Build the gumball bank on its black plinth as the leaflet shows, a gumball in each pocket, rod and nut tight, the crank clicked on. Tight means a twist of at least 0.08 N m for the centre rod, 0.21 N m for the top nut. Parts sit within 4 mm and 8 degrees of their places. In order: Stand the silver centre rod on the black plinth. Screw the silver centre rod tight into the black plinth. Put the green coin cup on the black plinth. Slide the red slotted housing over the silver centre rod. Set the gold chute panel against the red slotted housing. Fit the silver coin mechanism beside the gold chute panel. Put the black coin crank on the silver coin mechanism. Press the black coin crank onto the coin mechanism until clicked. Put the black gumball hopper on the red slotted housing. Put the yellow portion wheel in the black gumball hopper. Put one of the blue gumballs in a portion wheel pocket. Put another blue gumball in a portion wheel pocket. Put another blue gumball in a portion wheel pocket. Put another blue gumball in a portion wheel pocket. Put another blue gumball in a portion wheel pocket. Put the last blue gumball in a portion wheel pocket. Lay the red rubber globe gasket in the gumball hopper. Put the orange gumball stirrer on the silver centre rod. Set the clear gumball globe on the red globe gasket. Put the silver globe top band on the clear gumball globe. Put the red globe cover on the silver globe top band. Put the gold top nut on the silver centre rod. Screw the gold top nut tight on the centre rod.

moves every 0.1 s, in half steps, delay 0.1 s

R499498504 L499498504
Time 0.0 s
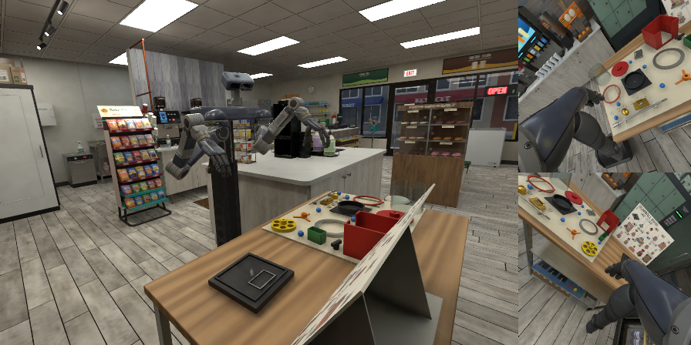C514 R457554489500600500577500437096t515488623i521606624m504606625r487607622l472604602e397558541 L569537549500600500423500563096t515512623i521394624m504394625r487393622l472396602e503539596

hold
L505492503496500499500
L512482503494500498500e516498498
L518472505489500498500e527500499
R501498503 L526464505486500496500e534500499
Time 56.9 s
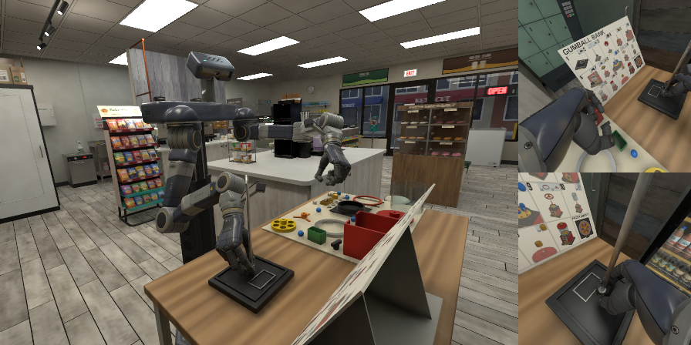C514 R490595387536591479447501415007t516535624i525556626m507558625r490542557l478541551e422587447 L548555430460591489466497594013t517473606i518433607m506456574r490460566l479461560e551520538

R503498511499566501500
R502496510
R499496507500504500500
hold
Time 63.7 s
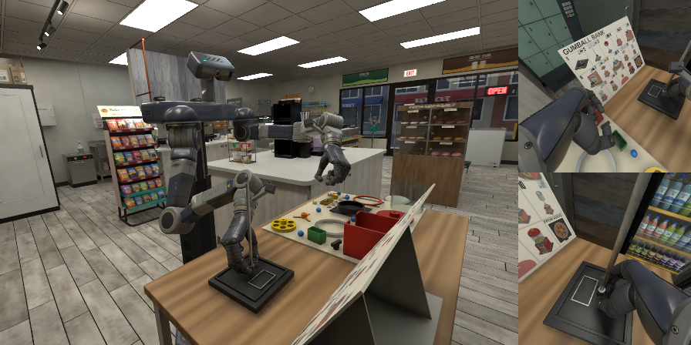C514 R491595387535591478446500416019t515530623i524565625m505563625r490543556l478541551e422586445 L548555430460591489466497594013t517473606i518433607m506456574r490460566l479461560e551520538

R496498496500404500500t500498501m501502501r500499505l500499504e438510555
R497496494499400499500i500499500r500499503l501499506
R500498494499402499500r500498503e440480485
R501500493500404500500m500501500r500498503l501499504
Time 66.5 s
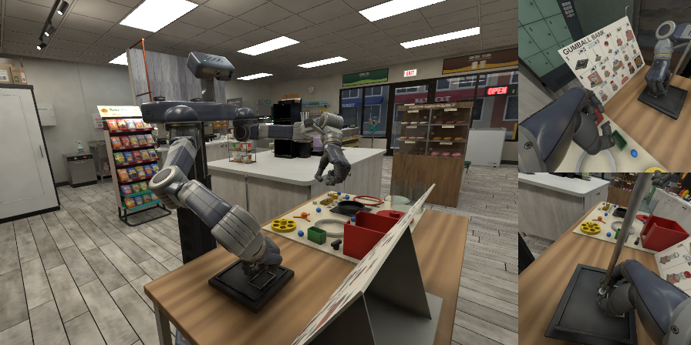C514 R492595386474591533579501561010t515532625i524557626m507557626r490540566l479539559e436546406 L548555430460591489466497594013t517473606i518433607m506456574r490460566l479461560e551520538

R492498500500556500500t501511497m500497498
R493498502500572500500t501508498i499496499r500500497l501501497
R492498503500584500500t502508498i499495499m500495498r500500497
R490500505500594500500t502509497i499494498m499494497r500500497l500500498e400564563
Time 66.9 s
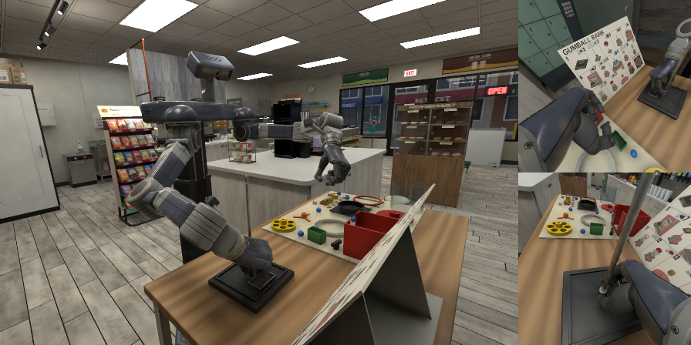C514 R491595385494591542599501514008t514535624i524558626m507558625r490540562l479540556e416557413 L548555430460591489466497594013t517473606i518433607m506456574r490460566l479461560e551520538

R489500506500600500500t502508498i499495498m499494498r500500497l500500498
R488500508500600500500t502509497l500500498
R489500509501598501500t503510497i499495498r500501497l500501498
R492502512501598501500i498494498m500492497l500501498
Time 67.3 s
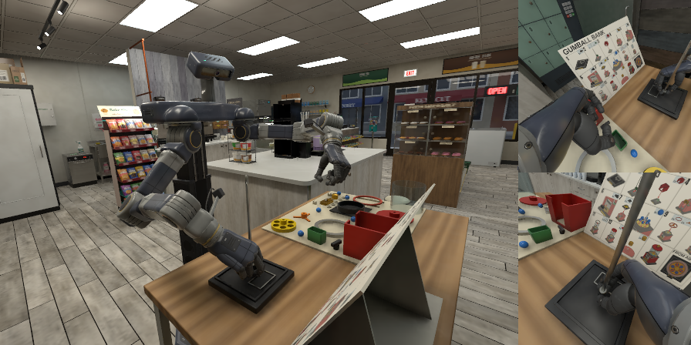C514 R491595386524591535581501442008t514536624i524558625m506559626r491540558l479540553e400572432 L548555430460591489466497594013t517473606i518433607m506456574r490460566l479461560e551520538

R495500512499598501500l500501498
R496500513499596501500r499501499e528554570
R496500513501594501500i499493497l500501499e547546555
R498498514501594501500e564536537
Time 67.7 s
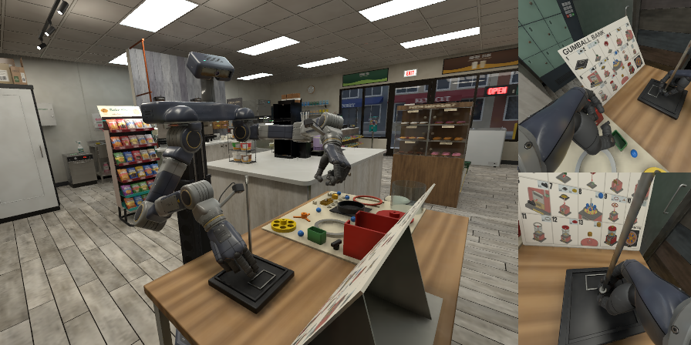C514 R491595386542590509521500402008t515536624i524558626m507559626r490542557l478541551e405584449 L548555430460591489466497594013t517473606i518433607m506456574r490460566l479461560e551520538

R499498516500596503500r500502499e567522508
R500500514500598503500e568504468
R500500514500600503500e576488436
R502498513500598503500e589476425
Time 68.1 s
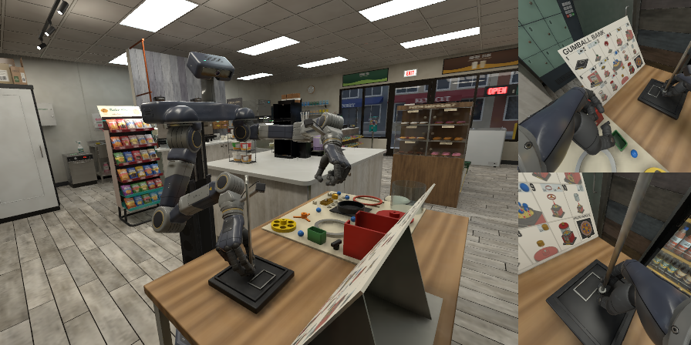C514 R491595387537590479449501414008t516536624i524558625m507559626r490543556l478542551e420586445 L548555430460591489466497594013t517473606i518433607m506456574r490460566l479461560e551520538

R503496511500570503500e572478447
R502496510499530501500e534488475
R499496507500506500500e508494491
Re504496496
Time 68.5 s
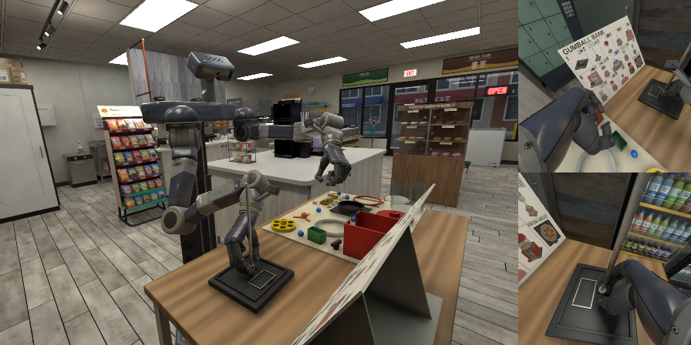C514 R491595387528590468424501435008t516535624i524558625m507558626r490543556l478542551e429583439 L548555430460591489466497594013t517473606i518433607m506456574r490460566l479461560e551520538

hold
hold
R499496507500496503500t500509497i498493498
R499496507500494503500t500504499i499497499m500497498
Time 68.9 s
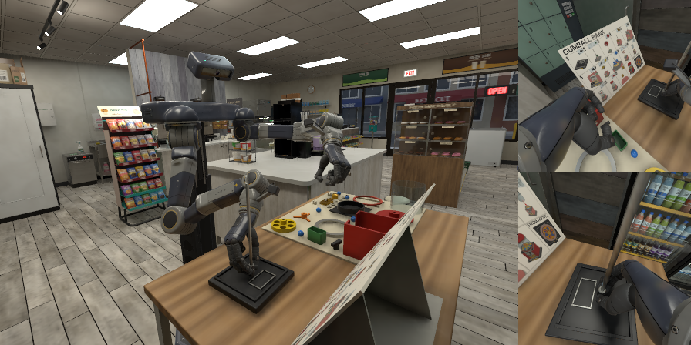C514 R491595387528590468425500434008t516535624i524558625m507558626r490543556l478542551e429583439 L548555430460591489466497594013t517473606i518433607m506456574r490460566l479461560e551520538

R499496507501492501500t500499500i500501500m500501500
R497496506500486500500t500498500i500502500m500502500
R496498504500466500500t500497500i500502500m500503500
R496500502501444501500t500496500i500503499m500504500
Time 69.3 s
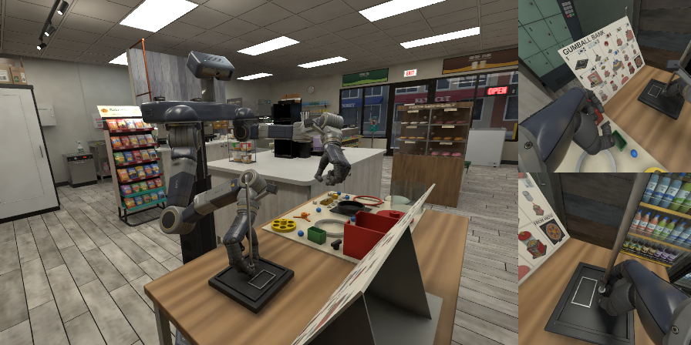C514 R491595387532591473434501424013t516533624i525562626m507561626r490543556l478542551e425585442 L548555430460591489466497594013t517473606i518433607m506456574r490460566l479461560e551520538

R494502497501422501500t500495500i500504499m500507499r500499502l500499501e437516548
R497500494500408500500i499504499m500505499r500498506l501498505
R497498494499404499500i499502500m499502499r500499504l500499503e436496528
R500498494499402499500m499500500r500497504l501499505
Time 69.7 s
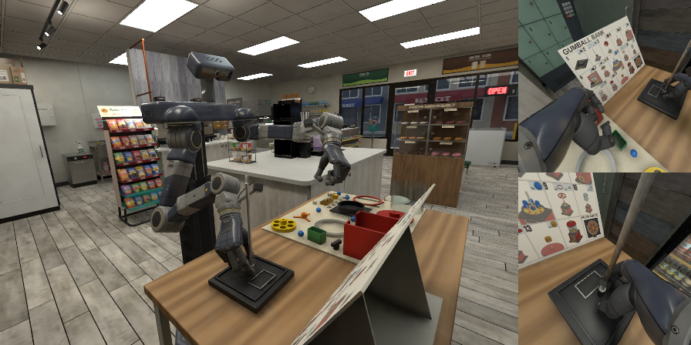C514 R491595387542591498494501400023t516529624i524566625m507567625r490542560l478540555e411587451 L548555430460591489466497594013t517473606i518433607m506456574r490460566l479461560e551520538

R498500493500404500500r500498504l500499504
R498500493500404500500t499499500
R501498493501402499500r500500502
R503498494501398499500r500500502l501500501
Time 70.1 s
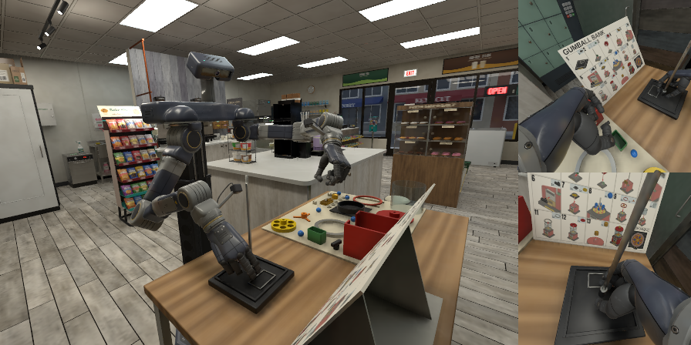C514 R490596386532591527563501422022t515528624i524566625m506565624r490540564l478539558e400576438 L548555430460591489466497594013t517473606i518433607m506456574r490460566l479461560e551520538

R505500494501392499500l501500501
R510500495501390499500r500501501
R513498498501390499500m501504502
R514498502500388500500m501505503e607416408
